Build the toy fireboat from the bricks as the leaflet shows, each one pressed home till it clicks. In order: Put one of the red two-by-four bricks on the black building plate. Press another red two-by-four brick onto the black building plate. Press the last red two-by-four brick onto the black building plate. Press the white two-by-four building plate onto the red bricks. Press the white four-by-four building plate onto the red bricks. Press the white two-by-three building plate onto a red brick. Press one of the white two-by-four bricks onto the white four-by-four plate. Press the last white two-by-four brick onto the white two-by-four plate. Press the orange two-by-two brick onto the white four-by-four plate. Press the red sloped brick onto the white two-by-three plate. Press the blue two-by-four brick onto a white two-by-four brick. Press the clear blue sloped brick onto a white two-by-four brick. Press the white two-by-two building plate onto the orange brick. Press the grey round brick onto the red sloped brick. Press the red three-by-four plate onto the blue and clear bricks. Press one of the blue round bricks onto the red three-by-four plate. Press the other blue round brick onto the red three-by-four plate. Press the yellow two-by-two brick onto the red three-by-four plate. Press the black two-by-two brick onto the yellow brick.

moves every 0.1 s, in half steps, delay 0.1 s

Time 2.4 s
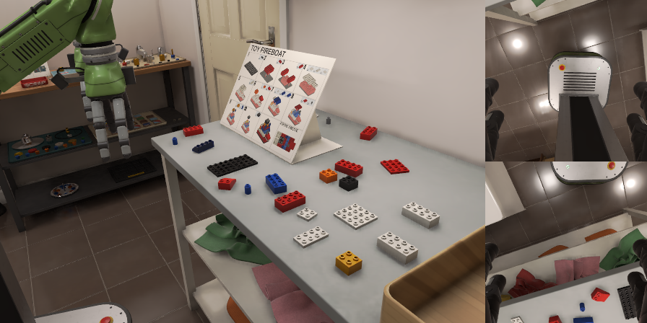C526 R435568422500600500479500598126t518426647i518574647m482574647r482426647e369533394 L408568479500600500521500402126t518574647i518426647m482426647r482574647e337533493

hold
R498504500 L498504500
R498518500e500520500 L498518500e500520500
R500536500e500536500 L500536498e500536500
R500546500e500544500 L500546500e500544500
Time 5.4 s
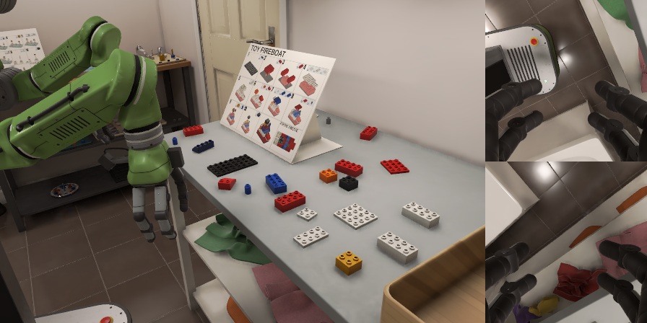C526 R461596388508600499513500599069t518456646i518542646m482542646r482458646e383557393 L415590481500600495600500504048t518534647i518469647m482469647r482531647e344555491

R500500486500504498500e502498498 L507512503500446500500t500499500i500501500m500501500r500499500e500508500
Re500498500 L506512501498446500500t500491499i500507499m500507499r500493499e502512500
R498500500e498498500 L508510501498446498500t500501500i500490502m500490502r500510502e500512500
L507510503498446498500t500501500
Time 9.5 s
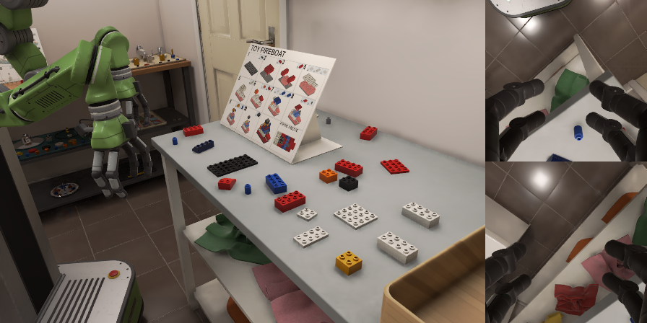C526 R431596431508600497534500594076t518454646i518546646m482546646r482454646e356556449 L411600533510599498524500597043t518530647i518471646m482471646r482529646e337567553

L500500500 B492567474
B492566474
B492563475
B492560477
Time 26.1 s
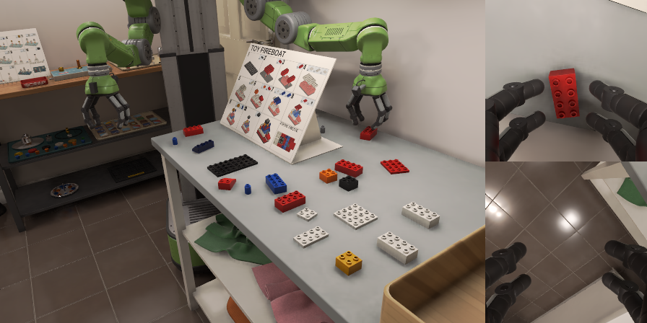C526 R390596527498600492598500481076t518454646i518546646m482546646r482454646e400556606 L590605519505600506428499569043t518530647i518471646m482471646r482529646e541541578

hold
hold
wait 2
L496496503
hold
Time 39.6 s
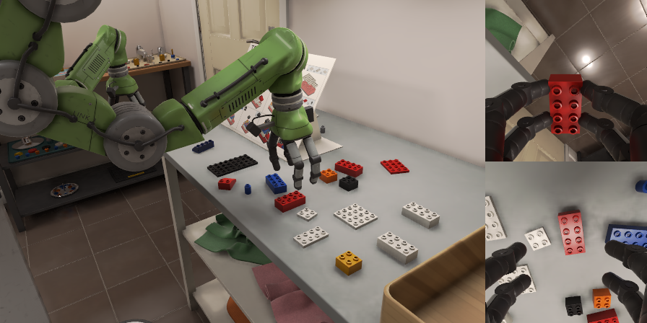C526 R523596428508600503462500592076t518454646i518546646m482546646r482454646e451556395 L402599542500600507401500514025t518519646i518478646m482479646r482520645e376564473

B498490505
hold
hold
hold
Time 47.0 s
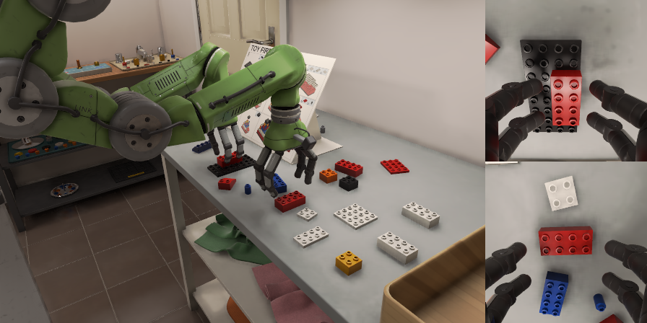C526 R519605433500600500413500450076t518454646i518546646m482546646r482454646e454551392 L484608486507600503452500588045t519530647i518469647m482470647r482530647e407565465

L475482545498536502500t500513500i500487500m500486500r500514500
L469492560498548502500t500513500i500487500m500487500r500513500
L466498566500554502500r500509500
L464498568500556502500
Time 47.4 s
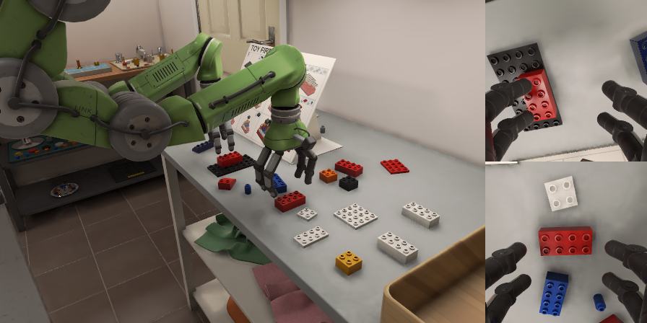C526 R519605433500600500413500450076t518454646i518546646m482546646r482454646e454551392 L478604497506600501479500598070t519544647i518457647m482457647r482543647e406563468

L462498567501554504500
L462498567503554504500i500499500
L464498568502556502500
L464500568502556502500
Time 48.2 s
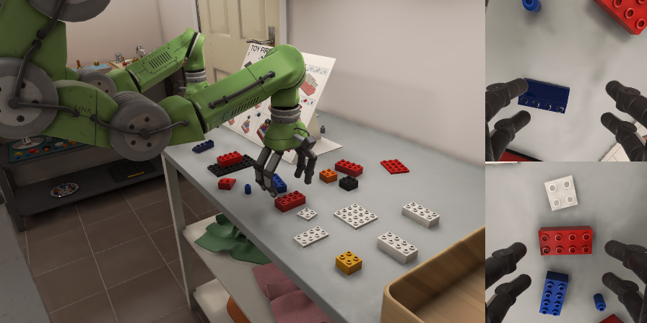C526 R519605433500600500413500450076t518454646i518546646m482546646r482454646e454551392 L463604527502600498559501580075t519546647i518454647m482455647r482546647e403557480

Re502502502 L464498566504554501500e496476527
L465498562502550502500
R498498498 L471498557502546500500
L476500542502536500500
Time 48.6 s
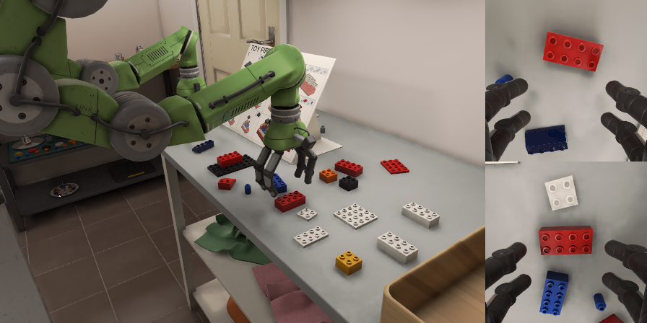C526 R518605433500600500413500450076t518454646i518546646m482546646r482454646e454551392 L456604542500600499586500551075t519546647i518454647m482455647r482546647e403552486

L482498529504526501500
L490500514
L496498503502504500500
hold
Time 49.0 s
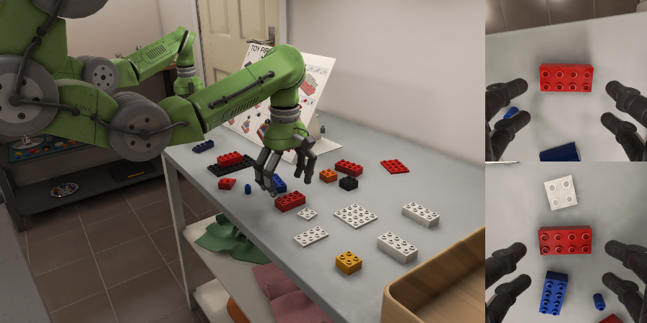C526 R518605433500600500413500450076t518454646i518546646m482546646r482454646e453551392 L453605548500600500593500536075t519546647i518454647m482455647r482546647e402550489

hold
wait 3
L499498496
hold
L500500498
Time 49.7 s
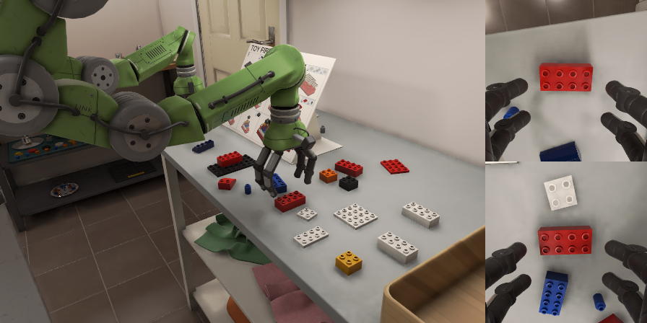C526 R518605433500600500413500450076t518454646i518546646m482546646r482454646e453551392 L453604547500600501593500536075t519546647i518454647m482455647r482546647e402550489

hold
hold
L498510498498498500500
L498524498
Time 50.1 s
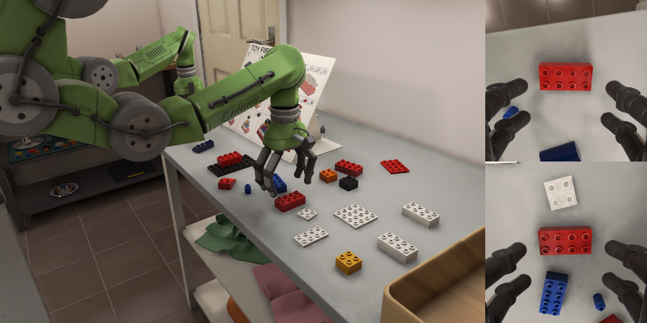C526 R518605433500600500413500450076t518454646i518546646m482546646r482454646e453551392 L453605547500600501593500536075t519546647i518454647m482455647r482546647e402551489

L498528498
L498524498
L498518498
L500514498t500497500i500503500m500503500r500497500
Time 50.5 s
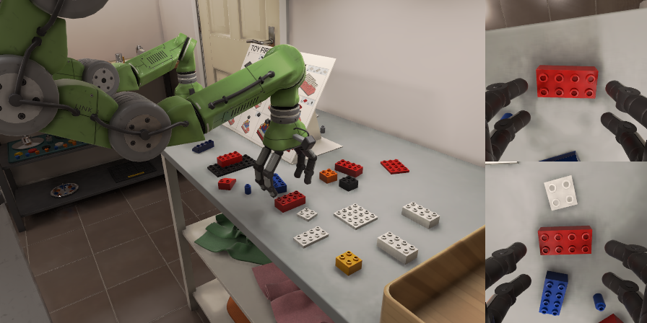C526 R518605433500600500413500450076t518454646i518546646m482546646r482454646e453551392 L453610547500600500593500537075t519546647i518454647m482455647r482546647e402553489

L500510500t500492500i500508500m500508500r500492500
L498508498t500488500i500512500m500512500r500488500
Lt500488500i500512500m500512500r500488500
Li500507500m500512500r500488500
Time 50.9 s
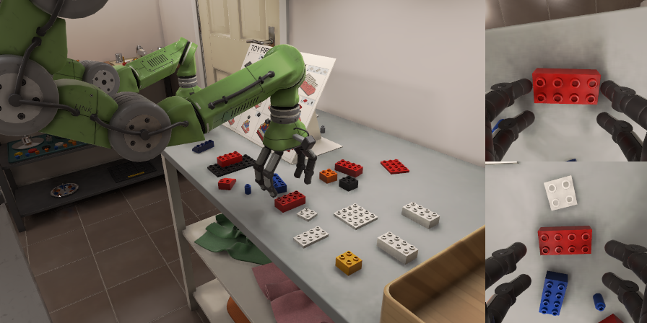C526 R518605433500600500413500450076t518454646i518546646m482546646r482454646e453551392 L453613547500600500593500537062t519539647i518461647m482461647r482539647e402553489

Lt500492499i500514498m500510498r500490498
Lt500482496i500529493m500521494r500479494
Lt500474492i500540486m500529488r500471488
Li500539487m500523491r500476491
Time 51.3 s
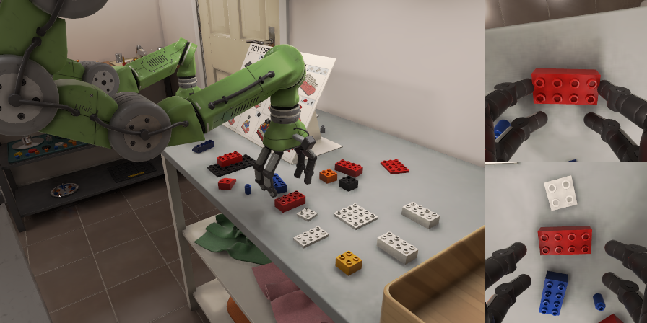C526 R518605433500600500413500450076t518454646i518546646m482546646r482454646e453551392 L453613547500600500593500537058t519536647i518462647m482476645r482524645e402554489

Lt500469490i500544484m500517493r500483493
Lm500508498r500492498
L500490500i500543485
L500480500
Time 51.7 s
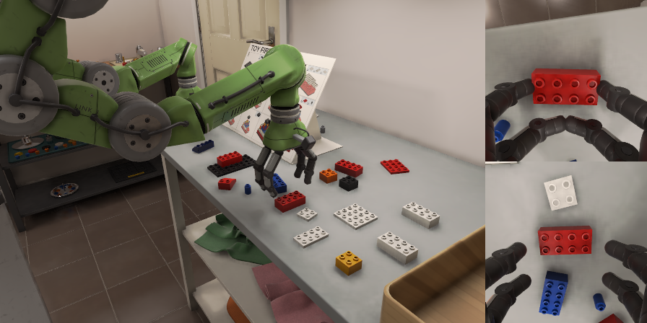C526 R518605433500600500413500450076t518454646i518546646m482546646r482454646e453551392 L453613547500600500593500537056t519536647i518463647m482494639r482506639e402554489

L498468498t500471491i500542486m500506497r500494497
L498462498t500472492i500541487m500505498
L500462498i500540487r500495498
L498470498t500473492i500539487m500504498r500496498
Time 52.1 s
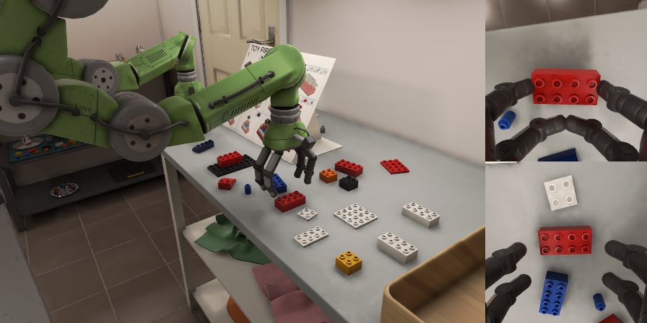C526 R518605433500600500413500450076t518454646i518546646m482546646r482454646e453551392 L453607547500600500593500537056t519536646i518463647m482494639r482506639e402552489

L498482498t500473493i500539488m500504498
Li500538488r500497498
hold
hold
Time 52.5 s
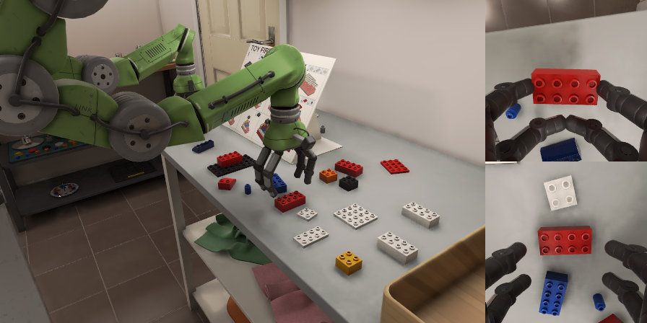C526 R518605433500600500413500450076t518454646i518546646m482546646r482454646e453551392 L453603547500600500593500537057t519536647i518463647m482494640r482506640e402550489

L512498476500498500500
L526498449500496500500
L539498425500496500500
L547496412500494500500
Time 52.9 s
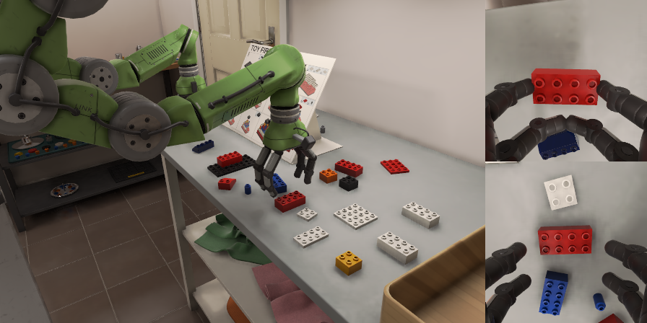C526 R518605433500600500413500450076t518454646i518546646m482546646r482454646e453551392 L457603540500600500592500538057t519536647i518463647m482494639r482507639e403551487

L550498405500494500500
L552498405500494500500
L550498405498494498500
L550498407498494498500
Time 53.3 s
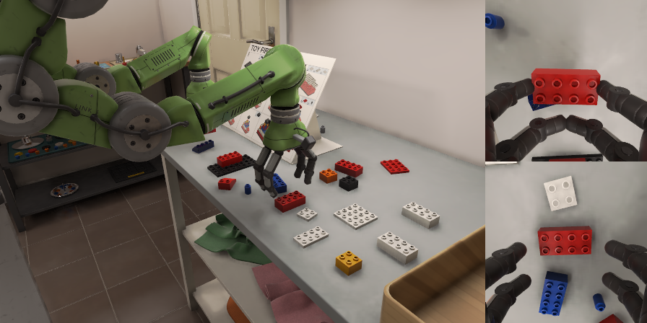C526 R518605433500600500413500450076t518454646i518546646m482546646r482454646e453551392 L468603519500600501590500543057t519536647i518463647m482494639r482507639e405553478

L550500407498494500500
L550498407498496500500
L550498405498496498500
L548498407500494498500
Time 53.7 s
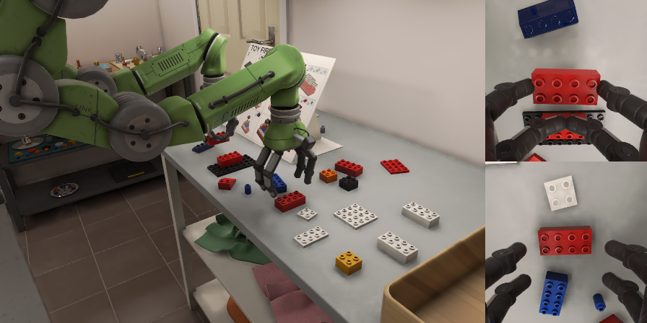C526 R518605433500600500413500450076t518454646i518546646m482546646r482454646e453551392 L479603498499600500589501546057t519536647i518463647m482494639r482507639e409554471

L545500414500494498500
L540500423498494498500
L531502438
L520504458
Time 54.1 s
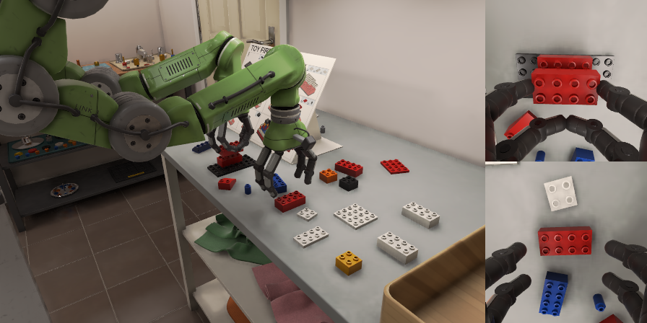C526 R518605433500600500413500450076t518454646i518546646m482546646r482454646e453551392 L489603480500600500586500550057t519536647i518463647m482494639r482507639e414554465

L509504480500498500500
L501500494
L498500500500500498500
hold
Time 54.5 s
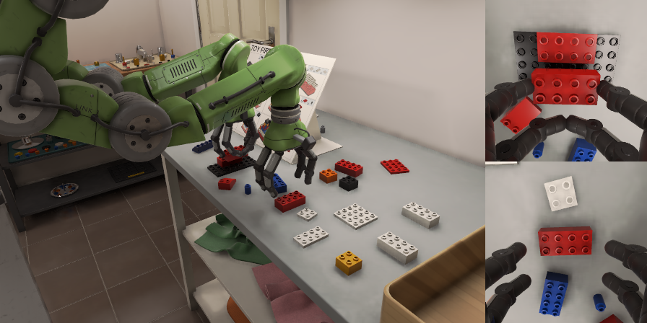C526 R519605433500600500413500450076t518454646i518546646m482546646r482454646e453551392 L492604476500600500586500551057t519536647i518463647m482494639r482507639e417554463

L496498501
hold
L498502500
L498508500500502500500
